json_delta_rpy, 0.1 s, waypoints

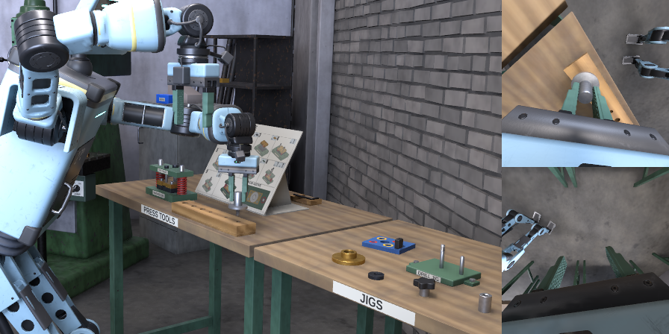R 429 -455 369, 0 -1 -100, 73 -68 1, 74. L 548 0 104, 0 0 -100, -97 23 0, 24. Base. Camera 470 -1898 514, 6 98 -17, 100 -6 2

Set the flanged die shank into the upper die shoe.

{"right": {"position": {"x": -0.7, "y": 0.3, "z": -0.5}, "rotation": {"roll": 0.1, "pitch": -0.2, "yaw": -0.4}}, "left": {"position": {"x": -22.9, "y": 53.7, "z": 38.0}, "rotation": {"roll": 0.0, "pitch": -0.1, "yaw": 6.9}, "grip": 0.00}, "base": {"forward": -0.2, "left": 0.1, "turn_left": 0.0}}
